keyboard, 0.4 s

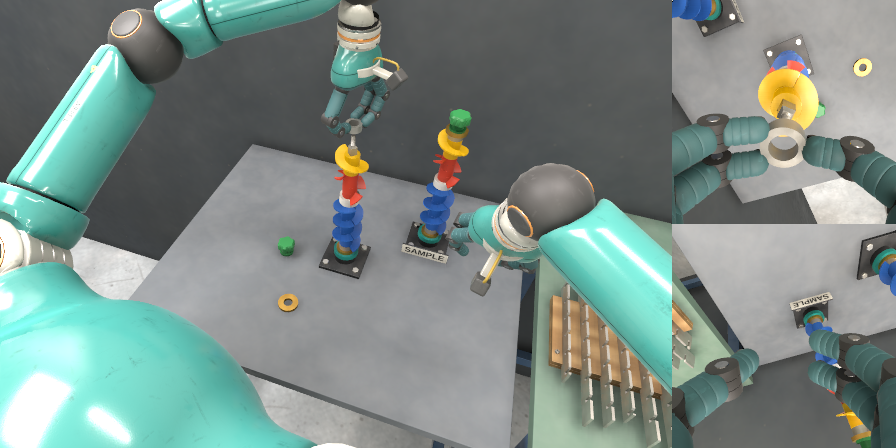R 223 483 415, 9 87 49, -88 -17 45, 33, tips 0 -25 145, 12 25 147, -12 24 146. L 41 428 629, 1 100 4, -68 3 -73, 19, tips 0 19 129, 12 -17 131, -12 -17 131. Base. Camera 763, 2 72 69, 100 -3 0

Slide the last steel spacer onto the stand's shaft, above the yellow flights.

L> f27 s1 x14
